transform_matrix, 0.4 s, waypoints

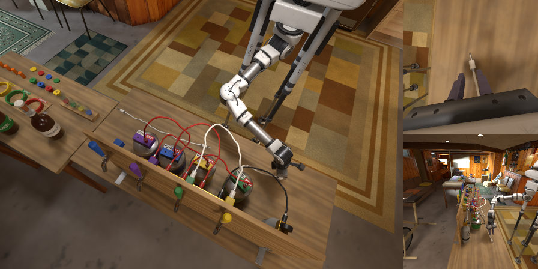R 692 276 91, -11 32 -94, 94 33 0, 28. Base. Camera 1187 5 1085, -44 -17 -88, -45 89 5
matrix: -0.315 0.943 -0.111 0.692 0.888 0.334 0.317 0.276 0.336 0.002 -0.942 0.091; gripper: 0.028
base: 0.000 0.000 0.000

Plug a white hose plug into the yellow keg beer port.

matrix: -0.290 0.953 -0.093 0.689 0.902 0.304 0.306 0.293 0.320 0.005 -0.948 0.012
